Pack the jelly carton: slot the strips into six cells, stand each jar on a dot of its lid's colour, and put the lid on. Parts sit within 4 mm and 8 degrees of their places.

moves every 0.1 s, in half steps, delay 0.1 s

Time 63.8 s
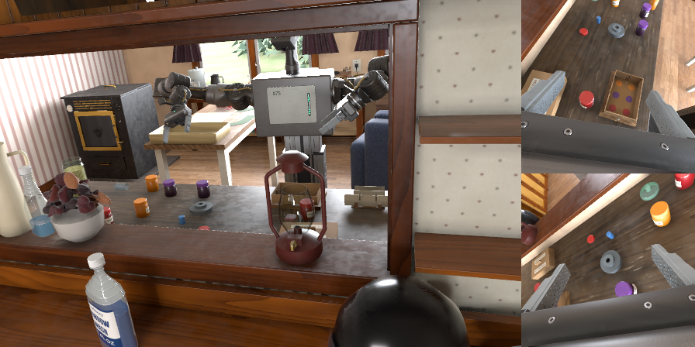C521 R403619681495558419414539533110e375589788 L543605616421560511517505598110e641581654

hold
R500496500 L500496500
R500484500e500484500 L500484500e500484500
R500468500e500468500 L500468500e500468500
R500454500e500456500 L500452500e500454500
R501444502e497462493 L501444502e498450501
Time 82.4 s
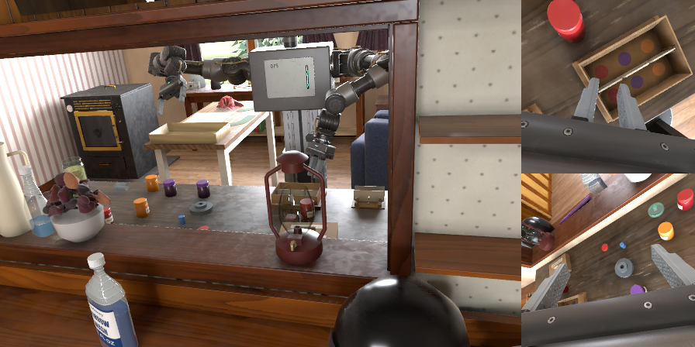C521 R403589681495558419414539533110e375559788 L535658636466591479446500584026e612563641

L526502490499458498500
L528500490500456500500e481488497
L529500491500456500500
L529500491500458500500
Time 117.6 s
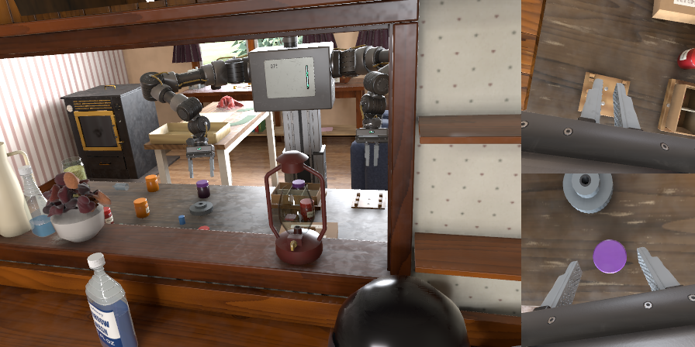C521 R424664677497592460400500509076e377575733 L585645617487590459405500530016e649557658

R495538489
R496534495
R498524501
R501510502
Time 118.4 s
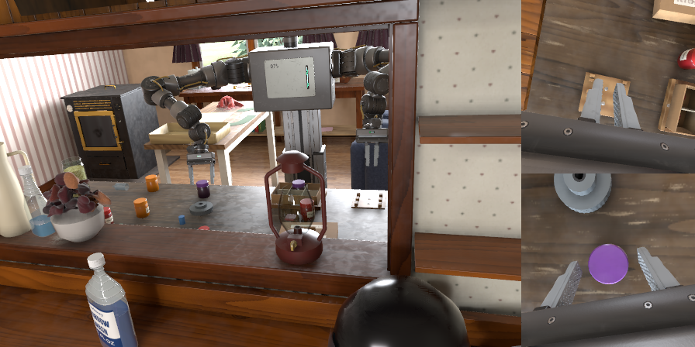C521 R423671675496592460400500510076e378579732 L585645617487590459405500530016e649557658

hold
hold
hold
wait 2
R500472500
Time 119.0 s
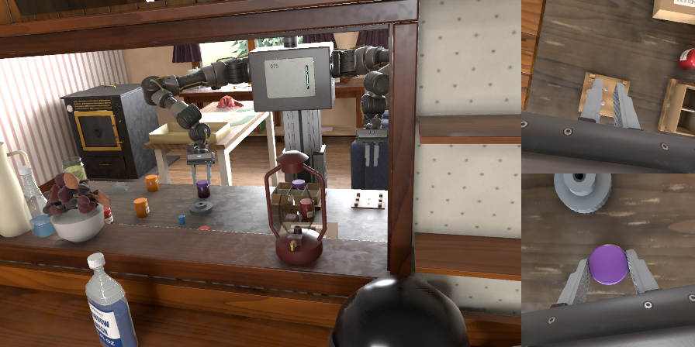C521 R423671675496592460400500510048e377579732 L585645617487590459405500530016e649557658

R502440499
R511406495e499438487
R526394490500496500500e509426472
R553400476500490500500
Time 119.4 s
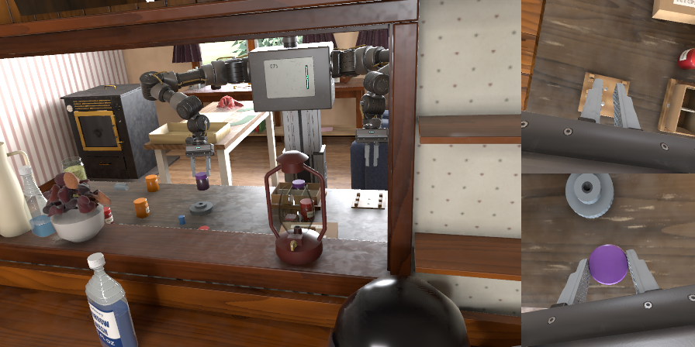C521 R424660675497592460400500510048e377573732 L585645617487590459405500530016e649557658

R580420464500486500500
R602452454500482500500
R612480452501482502500
R618496450500480500500
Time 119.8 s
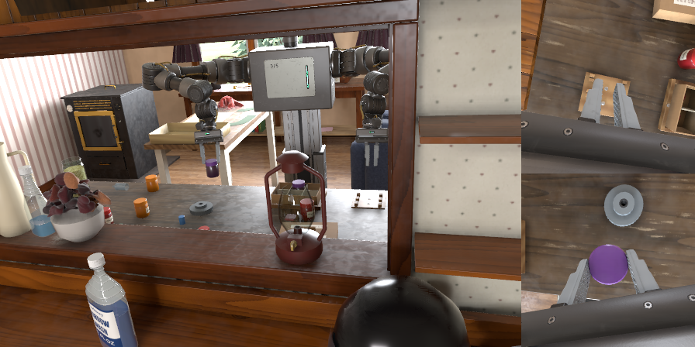C521 R439647668500592460400500500048e384562718 L585645617487590459405500530016e649557658

R618502450500480500500e589494390
R618504451499478498500e592496402
R617504452498480501500e591494413
R618504451499480498500e596506420
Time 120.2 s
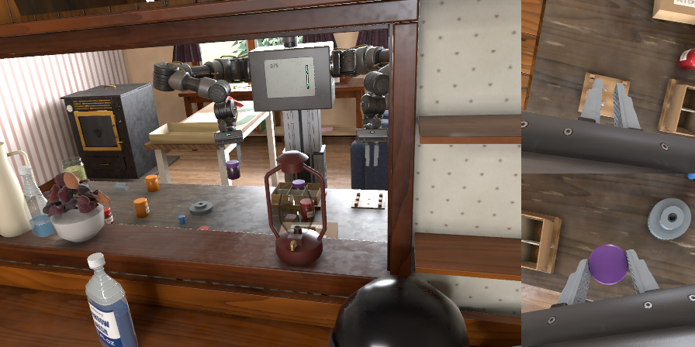C521 R462647659505592461401500487048e400560697 L585645616487590459405500530016e649557658

R615504453500480500500e593510430
R614504451499480498500e591508439
R617506452497478499500
R615504453499480498500
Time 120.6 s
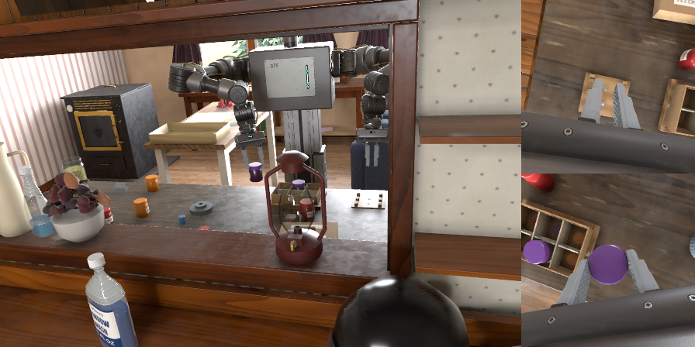C521 R484649649510592462403500474048e419561683 L585645616487590459405500530016e649557658

R615502453500480500500
R613504454500480500500
R609504454498480501500
R592504461497484499500
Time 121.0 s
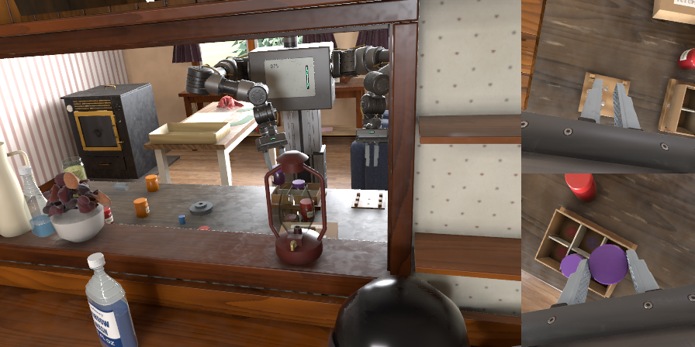C521 R506650640515592464408500461048e437564675 L585645616487590459405500530016e649557658

R568500472499488498500e559504485
R535500486e532500492
R511498495e514498496
Re500500500
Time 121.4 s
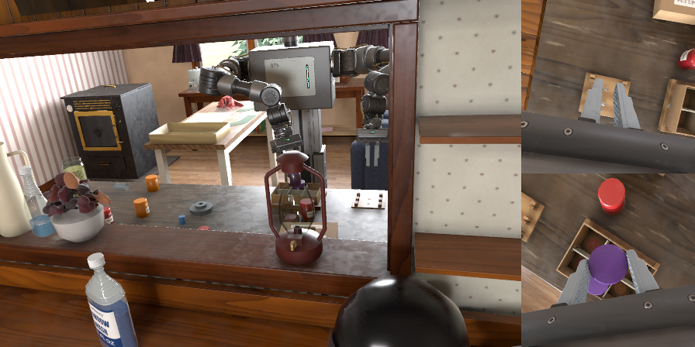C521 R518650635518592465411500455048e449565671 L586645616487590459405500530016e649557658

hold
hold
R500508500498500501500
R501522502
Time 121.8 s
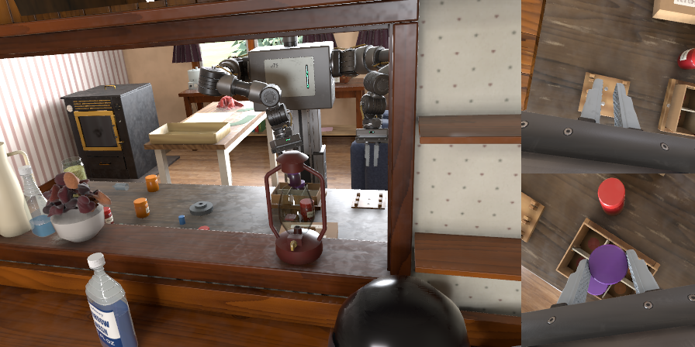C521 R518650635518592465411501455048e449565671 L585645616487590459405500530016e649557658

R501538502
R500544500
R498542501
R498534501
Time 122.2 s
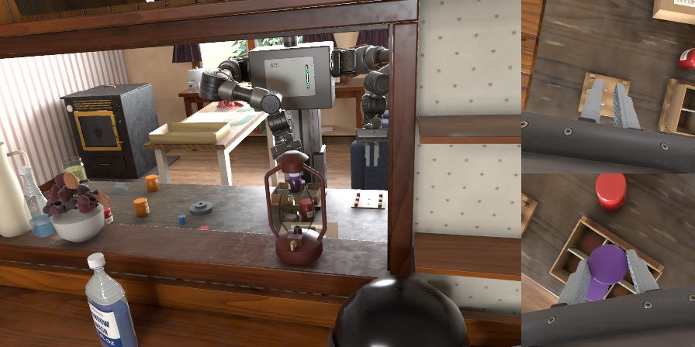C521 R518658635518592464411500455048e449570671 L585645617487590459405500530016e649557658

R498534501
R501540502
R501542502
R500540500
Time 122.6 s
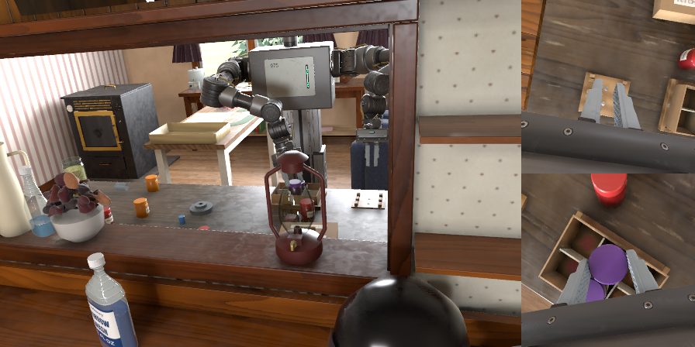C521 R518665635518592464411500455048e450576671 L586645617487590459405500530016e649557658

R498528501
R498518501
hold
hold
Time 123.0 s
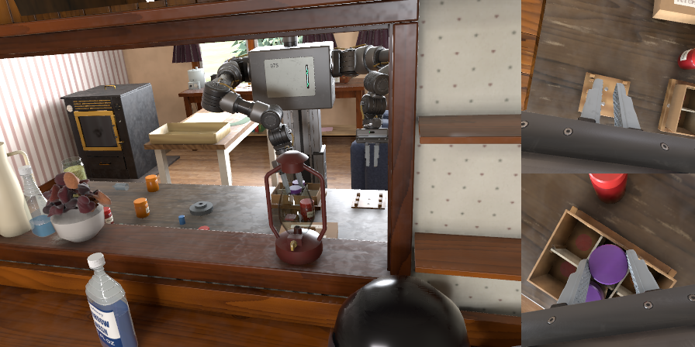C521 R518670635518592464411500455048e450580671 L585645616487590459405500530016e649557658

hold
R501500502500500500510
hold
hold
R500500500
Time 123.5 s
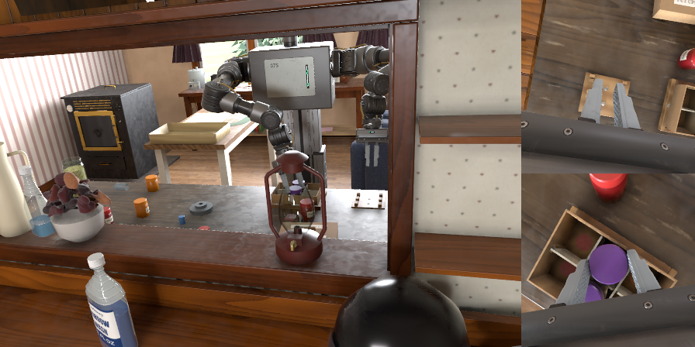C521 R518670635518591464411500455057e450580671 L585645616487590459405500530016e649557658

hold
hold
R500486500
R500460500
R491430504
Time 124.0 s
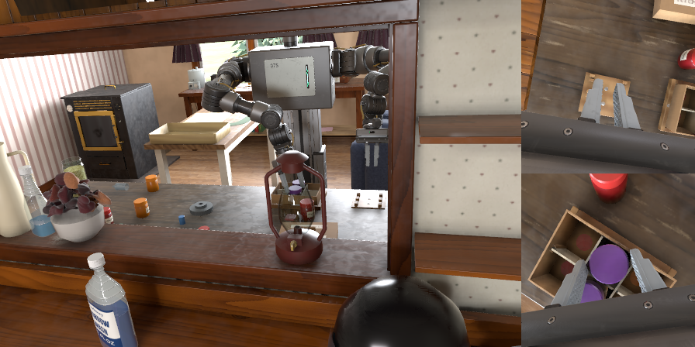C521 R518669635518591464411500455058e450580671 L585645616487590459405500530016e649557658

R477408512500504500500e477424502
R451412522500510500500
R422442537500518500500
R398474546501522502518
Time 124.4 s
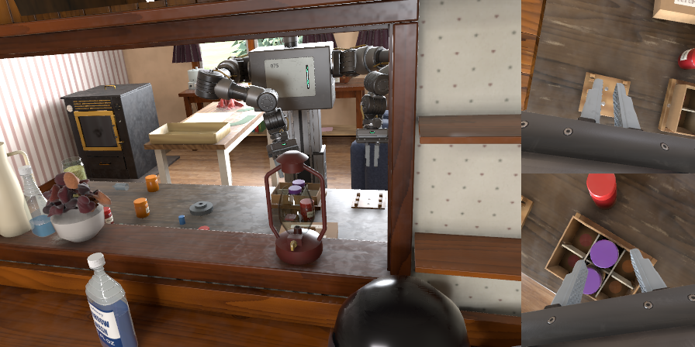C521 R512653638517591463409500458058e446568672 L586645617487590459405500530016e649557658

R387494551501524502500
R385500551500524500500
R388504552500526500500
R389504552502526499500
